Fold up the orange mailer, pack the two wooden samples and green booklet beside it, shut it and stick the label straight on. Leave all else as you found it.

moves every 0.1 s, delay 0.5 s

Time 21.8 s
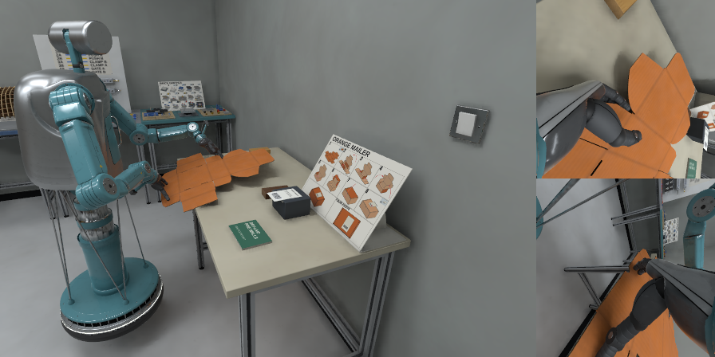C523 R385652561553582523460500592096t515463606i521630607m504630608e370601458 L435627624545514412450422462045t515483624i521423626m504423625e331603635

R547490517502500499500 Li501500500
R547491517502500499500
R544495517502500498500
R538500515502500498500
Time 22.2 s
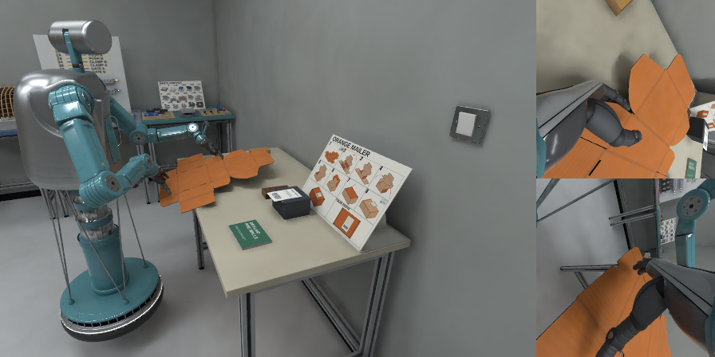C523 R393642563554581524460499592096t515463606i522630607m504630608e377598459 L435627624545514412450422462046t515483624i521423625m504423625e331603635

R524510509
R510519503
R501521500
R499519500 Li499501500
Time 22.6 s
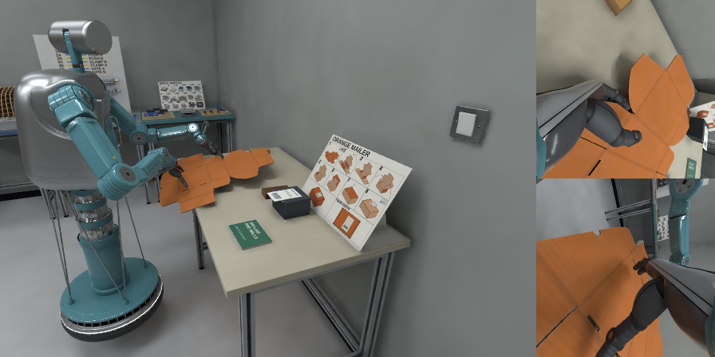C523 R412639571555579526460498592096t515463606i521630607m504630608e388594466 L435627624545514412450422462046t515483624i522423625m504423625e331603635

R499515499i502500501
Rt504501501 Li500503500
Rt506501502 Lm500504500
Rt507501502i505498502 Li500504500
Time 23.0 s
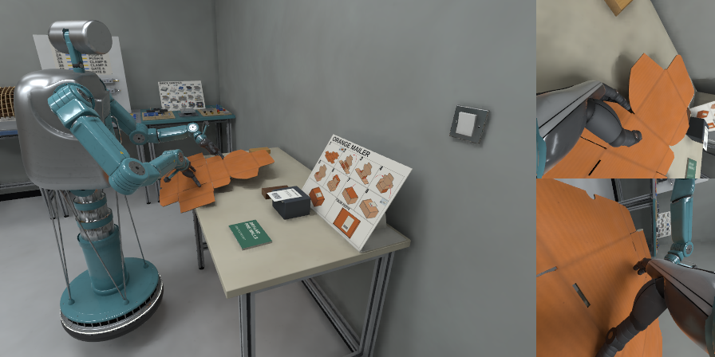C523 R419643573556578527460497592096t514463606i520630607m504630608e390594470 L435627624545514412450422462046t515483624i522422625m504423625e331603635

Rt508501503i506498502 Li500504500
Rt509501503i507498502 Li500504500m501505499
Rt510501502i507497502 Li500504500
Ri508497502 Li500504500m501505499
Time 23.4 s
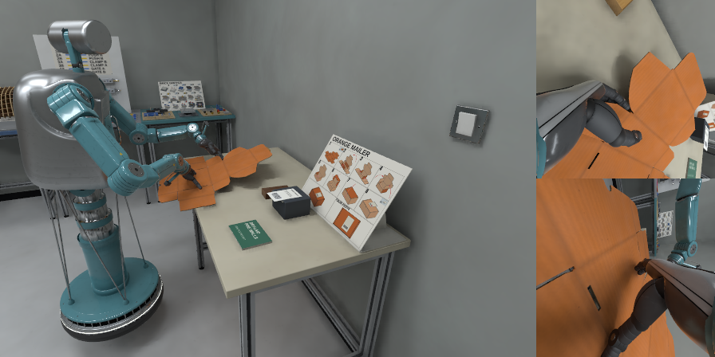C523 R418645573557578527461497592096t510463605i517631606m504630608e389595470 L435628624545514412450422462048t515483624i521421625m504420625e330603635

Rt509502502 L501499500m500505499
Rt510502502i508497503 L501499500499501501500m500505499
Ri508496503 L502499501498501504500i501503500m501505499
Rt510502502 L504499502497502507500m501506499
